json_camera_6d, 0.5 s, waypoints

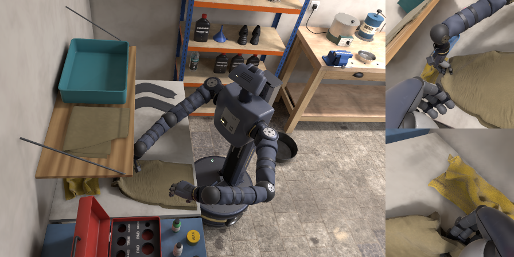R -382 251 1598, -12 67 73, -96 9 -25, 7, tips 16 41 121, 21 61 124, 4 64 124, -13 63 121, -28 64 109. L -46 299 1360, -24 59 77, 75 62 -24, 50, tips 15 -15 124, 21 -79 125, 4 -79 125, -12 -80 122, -28 -81 109. Base. Camera 2204, 13 -67 -73
{"right": {"position": [-0.382, 0.251, 1.598], "rotation": [0.236, 0.733, -0.638, -0.964, 0.094, -0.248], "gripper": 0.007, "thumb": [0.016, 0.041, 0.121], "index": [0.021, 0.061, 0.124], "middle": [0.004, 0.064, 0.124], "ring": [-0.013, 0.063, 0.121], "little": [-0.028, 0.064, 0.109]}, "left": {"position": [-0.046, 0.299, 1.360], "rotation": [0.621, -0.518, 0.589, 0.746, 0.621, -0.240], "gripper": 0.050, "thumb": [0.015, -0.015, 0.124], "index": [0.021, -0.079, 0.125], "middle": [0.004, -0.079, 0.125], "ring": [-0.012, -0.080, 0.122], "little": [-0.028, -0.081, 0.109]}, "base": [0.000, 0.000, 0.000]}

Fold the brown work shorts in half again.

{"right": {"position": [-0.374, 0.254, 1.605], "rotation": [0.234, 0.734, -0.637, -0.966, 0.100, -0.239], "gripper": 0.000, "thumb": [0.017, 0.047, 0.119], "index": [0.020, 0.055, 0.123], "middle": [0.004, 0.059, 0.122], "ring": [-0.013, 0.059, 0.121], "little": [-0.028, 0.062, 0.109]}, "left": {"position": [-0.047, 0.300, 1.360], "rotation": [0.621, -0.518, 0.588, 0.746, 0.621, -0.240], "gripper": 0.050, "thumb": [0.015, -0.015, 0.124], "index": [0.021, -0.079, 0.125], "middle": [0.004, -0.079, 0.125], "ring": [-0.012, -0.079, 0.122], "little": [-0.028, -0.082, 0.109]}, "base": [0.000, 0.000, 0.000]}
